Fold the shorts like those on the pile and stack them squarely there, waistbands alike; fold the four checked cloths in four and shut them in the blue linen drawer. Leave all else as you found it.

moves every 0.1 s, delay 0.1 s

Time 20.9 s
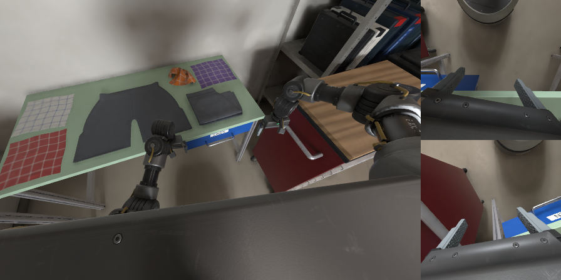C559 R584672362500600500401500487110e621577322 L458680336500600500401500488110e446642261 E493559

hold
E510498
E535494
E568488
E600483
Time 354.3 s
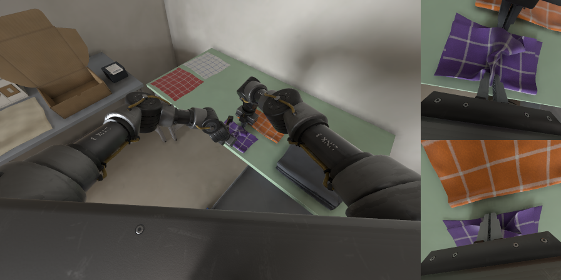C558 R553678383500600500573500431003e559582325 L532678362534586537573500431006e453588330 E503558

hold
L499503501
hold
hold
R500497500 L500499500
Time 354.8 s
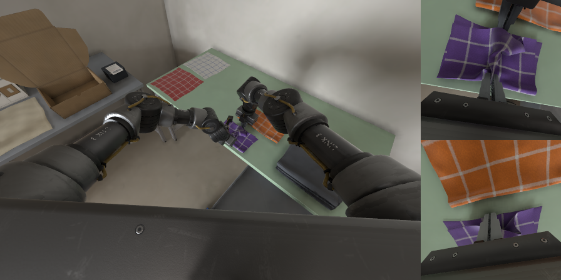C558 R553678383500600500573500431003e559582325 L532678362535586537573500431005e452588330 E503558

R500494501 L500494500499500501500
R500490501 L500490500499500501490
R500487500 L500486500
R500485499501499500500 L500485499
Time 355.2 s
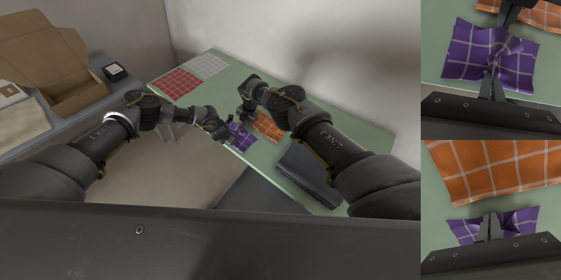C558 R552675382500600500573500431003e560580326 L532676361534587536573500431004e452586330 E503558

R500484499 L500483499
R500483500 L501482499500499500500
R500482500 L501481499
R500481499 L501481498
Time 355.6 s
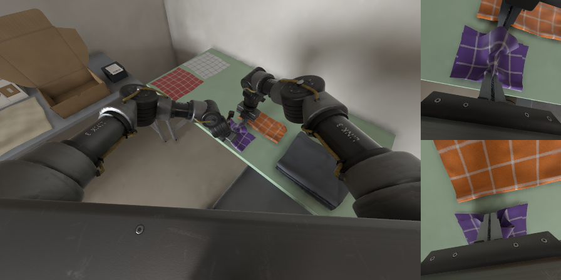C558 R553668383500600501573500432003e568573328 L532668361533587536573500432004e451582332 E503558

R500480498 L501480499
R500480498 L500479499
R500480498 L501479498
R500480499 L500479499
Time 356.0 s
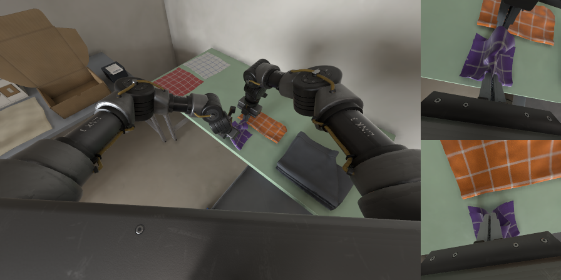C558 R553660382500600501573500432003e574567329 L532660361534587536573500432004e450577333 E503558

R500480498 L500480499
R501480498 L500481499
R501480498 L501481498
R501481498 L501482498
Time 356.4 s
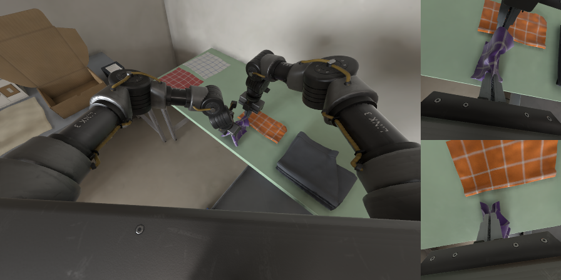C558 R553652381500600501573500432003e578561330 L532652360533587536573500432004e450572335 E503558

R500482498 L501482498
R500484498 L500484498
R500485498e505486500 L500486498
R501487498e504485501 L500487499
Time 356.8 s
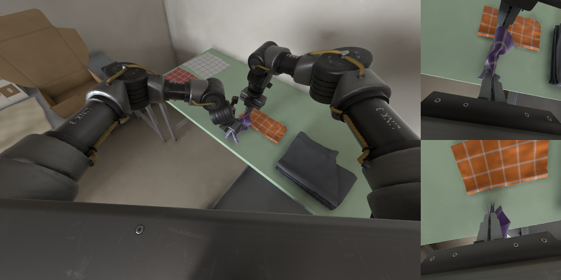C558 R553646381500600501573500432003e580556330 L532646360533587536573500432004e450568335 E503558

R501489498e504489500 L501489499
R500493499 L501493499
hold
R500499500
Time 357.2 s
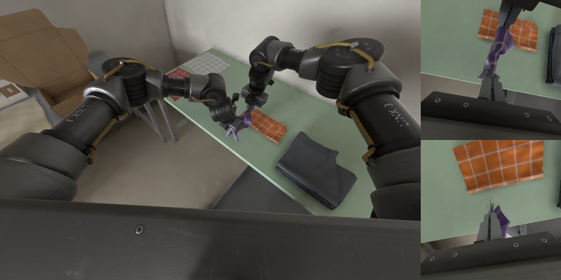C558 R553643380500600500573500432003e581553330 L533643359533587536573500432004e450566336 E503558

hold
hold
hold
L500500499
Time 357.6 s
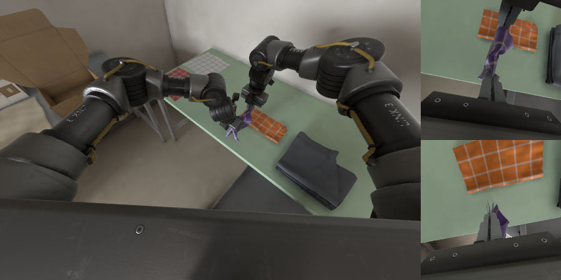C558 R553643380500600500573500432003e582553330 L533643359533587536573500432004e450566336 E503558

hold
hold
hold
hold
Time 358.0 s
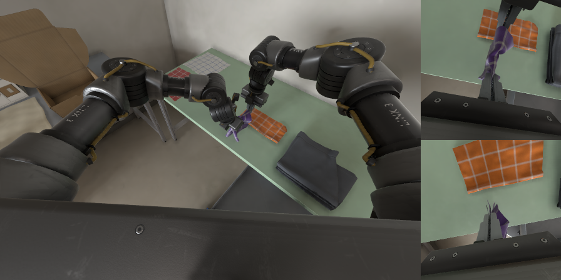C558 R553643380500600500573500432003e582553330 L533643359533587536573500432004e450566336 E503558

hold
hold
hold
hold
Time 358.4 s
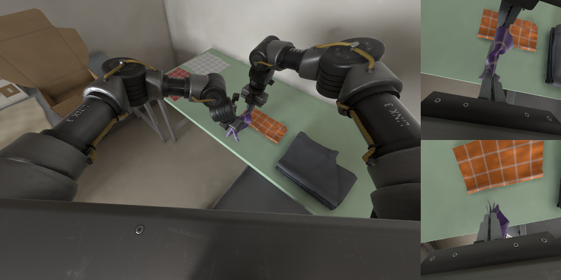C558 R553643380500600500573500432003e581553330 L533643359533587536573500432004e450566336 E503558

hold
hold
hold
hold
R495497494500502500500 L494497495500503500500
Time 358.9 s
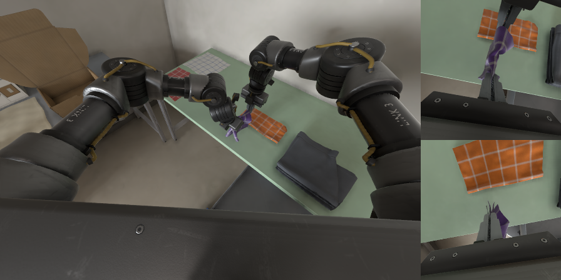C558 R553643380500600500573500432003e581553330 L533643359533587536573500432004e450566336 E503558

R491495488501505501500 L488495490501505501500
R487493482501507501500e514491498 L482493486501507501500
R486493479501508501500e513489498 L480493484501508501500
R485494476501508501500e512486498 L478493482501509501500
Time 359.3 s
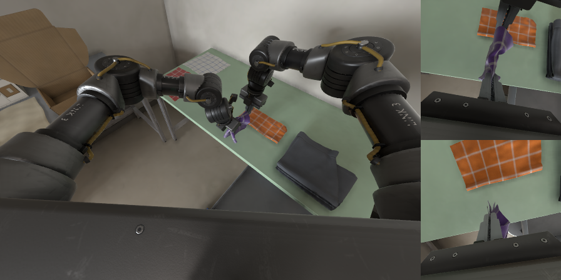C558 R550641376499600502569502428003e585552329 L529641356535587535570501428004e445565336 E503558

R484495474501509502500e511490497 L477494481502509501500
R483495472501510502500 L477495479502510501500
R482496470501511502500 L477496478502511501500
R483498469501511501500e507499499 L477498478501511501500
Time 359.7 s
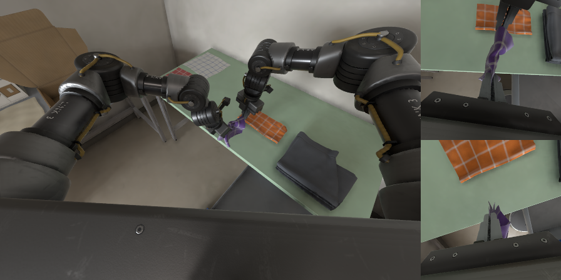C558 R544639367498600504560504420003e590548328 L520639349538586533560504420004e435563337 E503558

R483499469501511501500e502492499 L478499478501512501500
R483500468501512501500e497493500 L479500478501512501500
R484501468501512501500 L479501478502512501500
R486500469501511501500 L481500479502511501500
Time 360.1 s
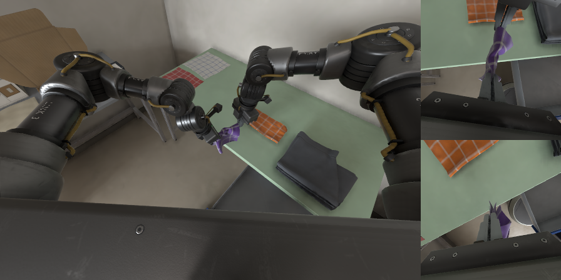C558 R537638354497600506547507412003e591546328 L511638340542586529547507412004e424562336 E503558

R488502470501511501500 L483502480501511501500
R489501473501510501500 L485502483501510500500
R490502475501509500500e490497502 L486502485501509500500e482501494
R491502478501508500500e489491502 L488503487501508500500
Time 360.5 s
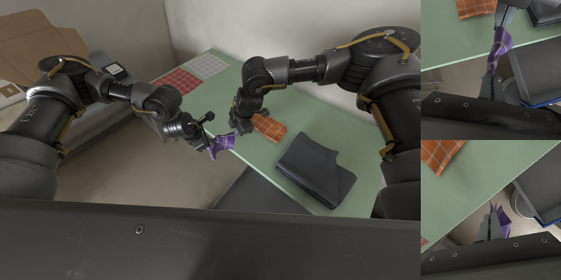C558 R532639343497600509533509406003e590548328 L504639332545586524533509406004e415564334 E503558

R493502481501507500500e489492502 L491502489500507501500
R496501488 L494502493500505501500
R499501495 L498500497500502500500
hold
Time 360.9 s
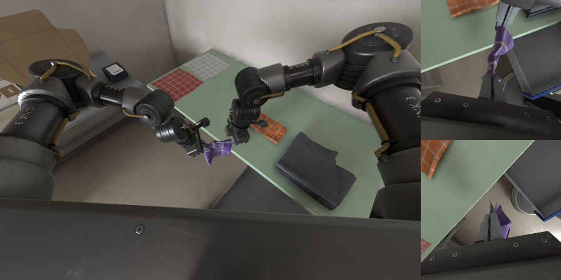C558 R530641335498599510524511404003e586547329 L501641328546586521524510403004e411565332 E503558

hold
hold
hold
hold
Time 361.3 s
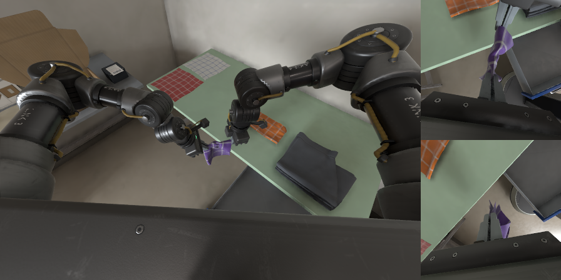C558 R529641335498599510524510404003e586547329 L500641328546586521524510403004e410565332 E503558

B500500495
B500500485
B500500473
R502500499 L502500499 B500500464
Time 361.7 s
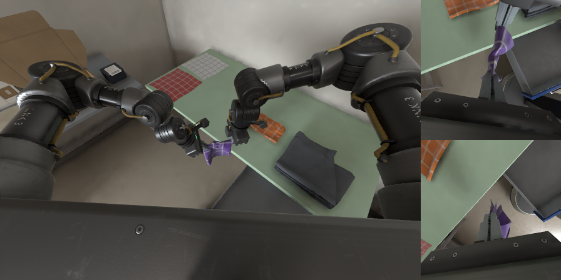C558 R529641335498599510524510404003e586547329 L500641328547586521524510403004e411565332 E503558

B500500455
L502500499 B500500447
R501500500 B500500439
B500500432
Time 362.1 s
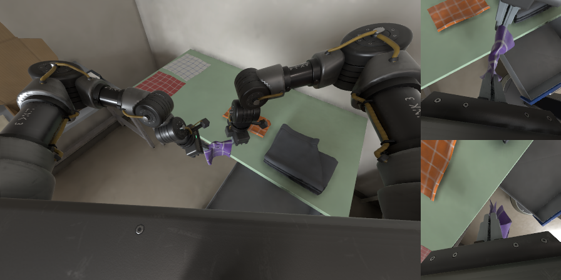C558 R529641335498599510524510404003e586547329 L500641328546586521524510403004e410565332 E503558

R501500500500501500500 B500500428
R501500499 L501499500 B500500423
B500500421
B500500419
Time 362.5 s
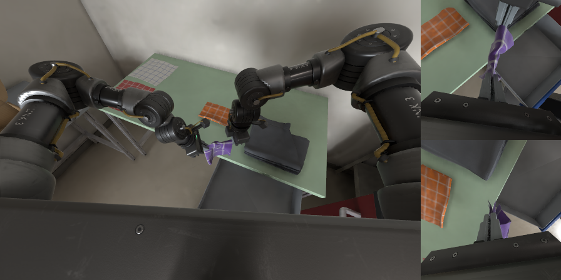C558 R530641335498599510524510403003e586547329 L501641328546586521524510403004e411565332 E503558

B500500419
B500500420
B500500424
L500500499 B500500427
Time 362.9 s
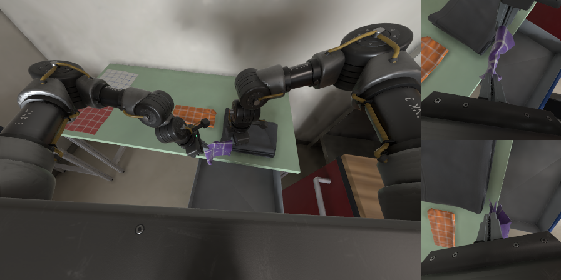C558 R530641335498599510524510403003e586547329 L501641328546586521524510403004e411565332 E503558

B500500433
B500500437
B500500445
B500500454
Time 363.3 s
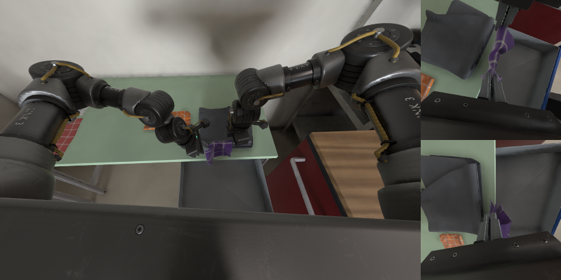C558 R530641335498599510524510403003e586547329 L501641328546586521524510403004e411565332 E503558

L499500500 B500500464
B500500472
R498499500 B500500483
L498499500
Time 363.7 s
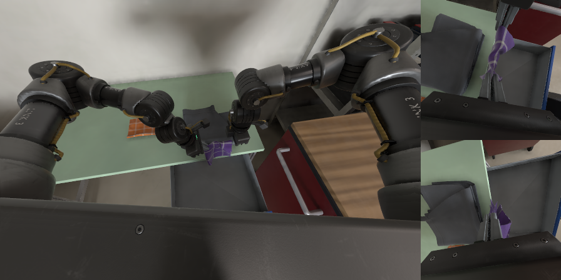C558 R530641335498599510524510403003e586547329 L501641328546586521524510403004e410565332 E503558

hold
R499500500
hold
hold
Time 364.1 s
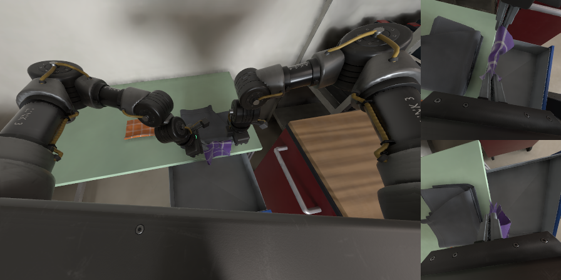C558 R529641335498599510524510403003e586547329 L500641328546586521524510403004e410565332 E503558

hold
hold
hold
hold
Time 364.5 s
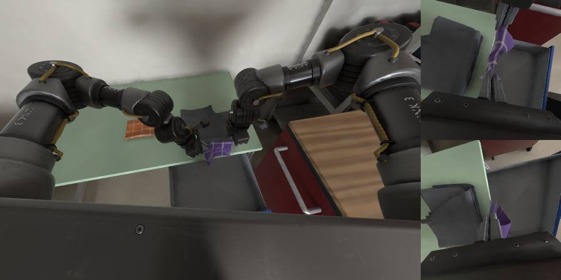C558 R529641335498599510524510403003e586547329 L500641328546586521524510403004e410565332 E503558

hold
hold
hold
hold
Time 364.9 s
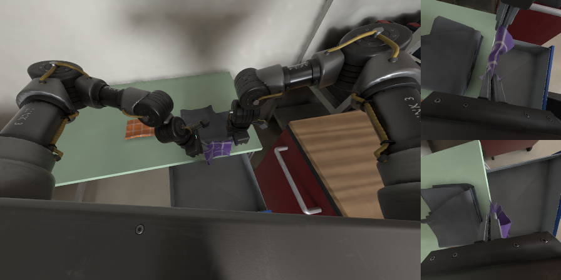C558 R529641335498599510524510403003e586547329 L500641328546586521524510403004e410565332 E503558

hold
R503504497 L503504498500501500500
R506508493501501500500 L506508495501502500500
R508513491502502501500 L508513494
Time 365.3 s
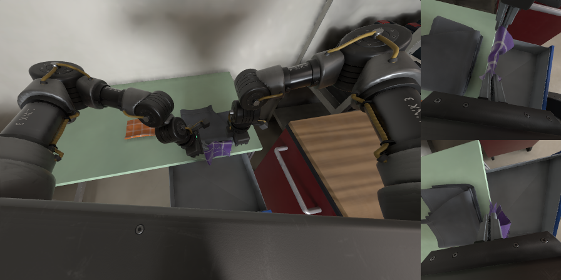C558 R530642335498599510524510403003e586547329 L501642328547586520523510403004e411566332 E503558

R509515491502503501500 L508515494502502501500
R509517492 L507517495502502501500
R507518494501502500500 L507518496502503500500
R506521497502502500500 L506521498502502500500
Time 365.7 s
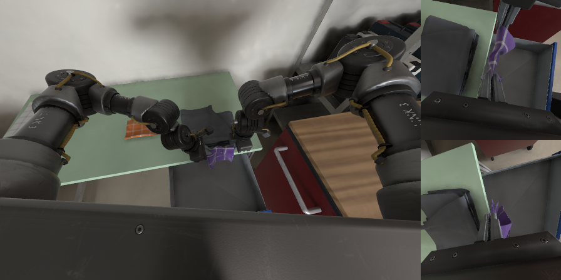C558 R533648331497599512521513403003e589552329 L504648325546586521520513403004e414571332 E503558

R505523500 L505523500
R504525501 L504524502501501500500
R504526503501501501500 L503526503501501500500
R502527504 L502527504501500500500
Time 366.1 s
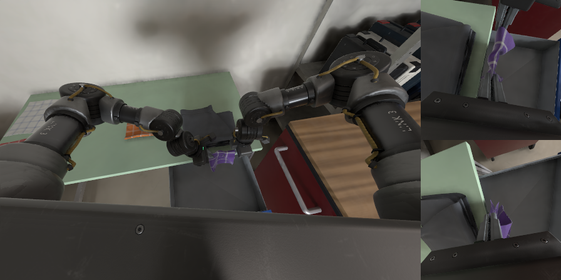C558 R535659331497599514519514403003e590561328 L506659326546586522518515403004e415582329 E503558

R501526504502500500500 L501527505
R500525506e497515499 L499525506501500500500
R499524508 L498524508502500500500
R498523509501500501500 L498522509
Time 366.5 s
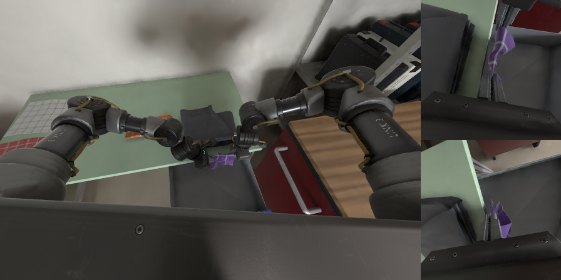C558 R536668334497599516519516403003e590567327 L506668328546586523518516403004e414588327 E503558

R498521508 L498521508e499510495
R499520506 L499519506501500500500
R499518504501500500500 L500519503
R499517502 L500517502
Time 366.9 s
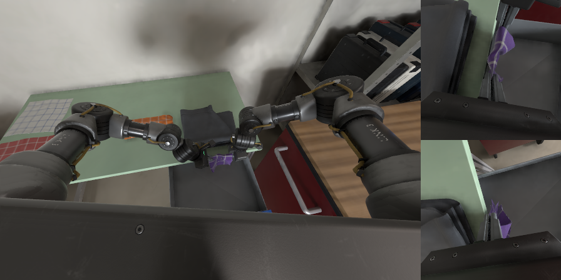C558 R535676336497599516519517403003e589573326 L506676331546585524519517403004e414593324 E503558

R499514501 L499514502
R500509500 L499508501
L500503500
L500500500
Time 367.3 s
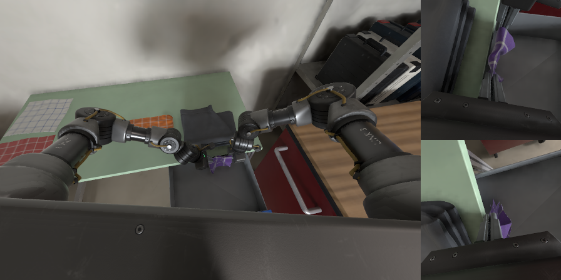C558 R535681337497599517519517403003e588577325 L506681331546585524519517403004e414596322 E503558

hold
hold
hold
hold
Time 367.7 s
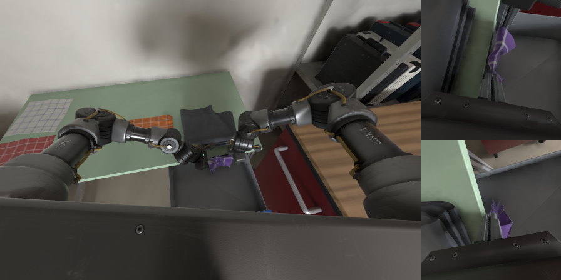C558 R535681337497598517519517403003e588577325 L506681331546585524519517403004e414596323 E503558

hold
hold
hold
hold
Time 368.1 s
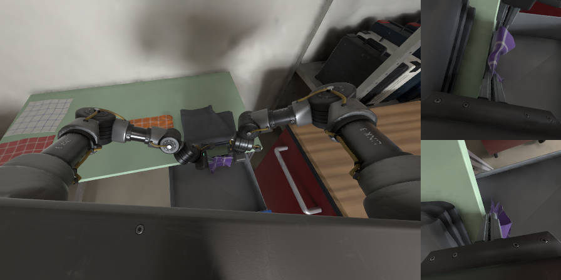C558 R535681337497598517519517403003e588577325 L505681331546585524519517403004e414596323 E503558

hold
hold
R500500501502500501500 L500500500502500500500
R500501501505500501500 L500501500504500501500
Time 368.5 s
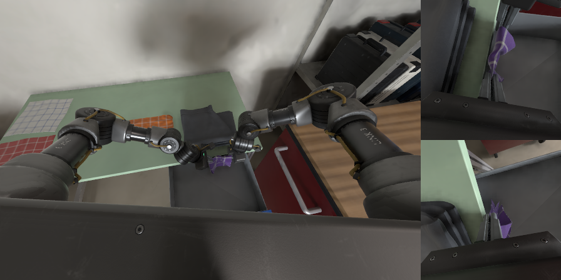C558 R535681337497598517519517403003e588577325 L506681331546585524519518403004e414596322 E503558

R500502500507500501500 L500502500506500501500
R500503499507500501500 L500503499507500501500
R500503500507501502500 L500504499508500501500
R500504499508500502500 L500504499508500501500
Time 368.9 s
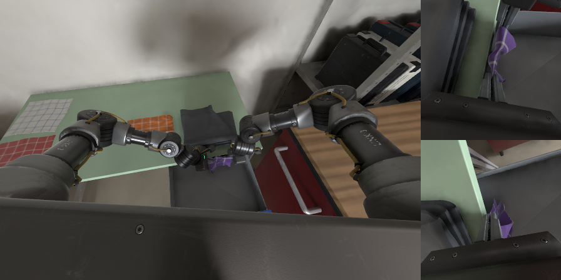C558 R535682337495597525518526405003e589579325 L505682331545584531518526405004e414598322 E503558

R500505499509500502500 L501504498508501501500
R501506498509500502500 L501506497508501502500
R501507497508500502500e502508496 L501507497508500502500
R501508496507500501500e501509496 L501508496508500501500
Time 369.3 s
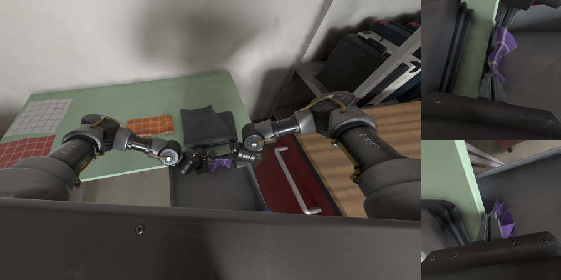C558 R535684336493593536517537409003e592582323 L506684331543581540517536408004e415601320 E503558

R500509495506500501500 L501509494506500501500
R501510492505500501500 L501510492504500501500
R502509489 L501509490503500500500
R503507488e508513492 L502507488502500500500
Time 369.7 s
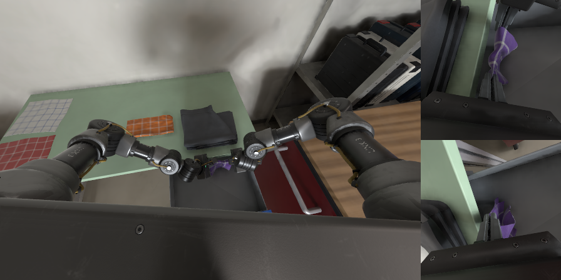C558 R535688334492590543517544412003e593587321 L506687328542578546517543411004e417605317 E503558

R503505486501500500500e511516490 L503505486
R503504485e510515490 L503504485501500500500
R503504484501500500500e506511493 L503504484501500500500
R503505485e504508495 L503505484
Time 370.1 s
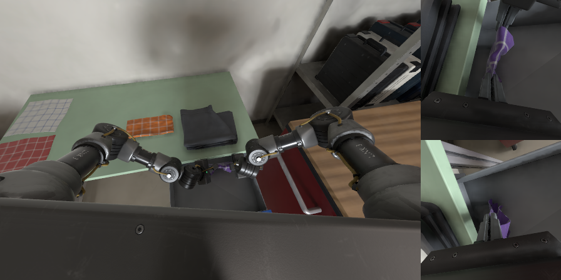C558 R536689329492589544517545412003e596592318 L507690323542577547517544412004e418608316 E503558

R503507484501500500500e502508495 L503506484501500500500
R502507485e502508495 L503507485
R503508485e502508495 L503508485
R503509485e506511492 L503509485
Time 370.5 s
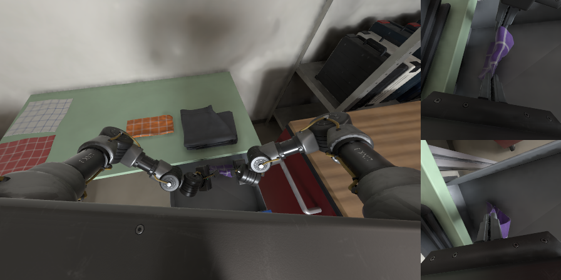C558 R537692323492589545517546413003e597595316 L508692317542577548517545412004e422612314 E503558

R503509486e509514488 L503509485
R502510486e508513489 L503509487
R502510487 L502510487
R502510486e504510492 L502510487
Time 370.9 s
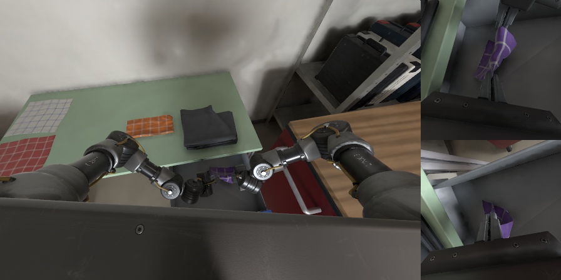C558 R538696317492589545517546413003e599600312 L509696311542577548517545412004e425615312 E503558

R502509487e507511490 L502510487
R502510487e505509492 L502510488
R502510488e502507494 L503510487
R502510489e501507495 L503510488
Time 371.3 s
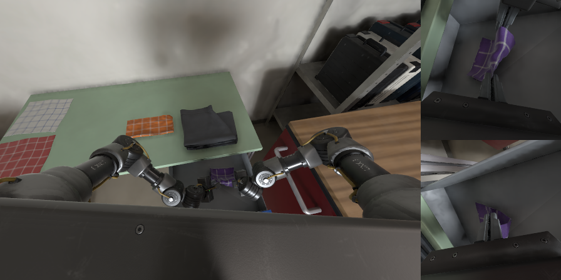C558 R539700312492589545517546413003e601604308 L510700306542577548517545412004e429618310 E503558

R502510489e501507495 L502510489
R502510490e500507495 L502510489
R502510489e500506495 L502510489
R502509490e500507495 L502509490
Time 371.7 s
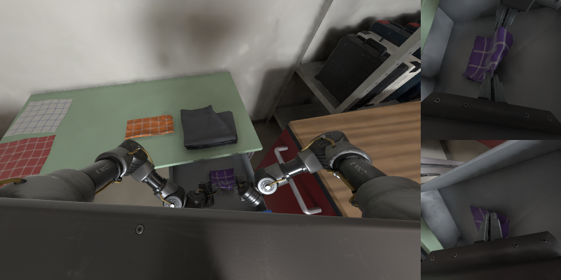C558 R540704308492589545517546413003e601607306 L511704302542577548517545412004e432621307 E503558

R502509491e500506495 L502509490
R502508492e500506495 L501509491
R502508491e499506495 L501508492
R501507491e499506495 L501507492
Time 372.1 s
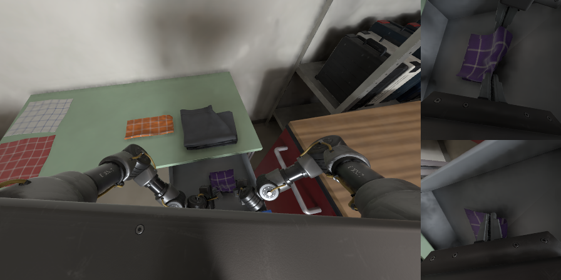C558 R541708304492589545517546413003e601610304 L512708298542577548517545412004e434624304 E503558

R501507492e500506495 L502507492
R501506493e500506495 L502506492
R501506493e501506495 L501506493
R501505494e501505495 L501505494
